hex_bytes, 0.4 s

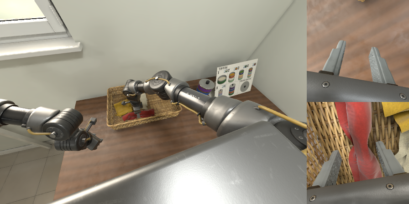R -123 734 427, 1 100 -5, -26 6 96, 58. L -310 588 183, -8 94 33, 85 24 -47, 40. Base. Camera 784, 0 81 59, 100 0 0

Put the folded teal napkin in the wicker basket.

7CC7D85B880080080078C800800800800800800A2E800800800
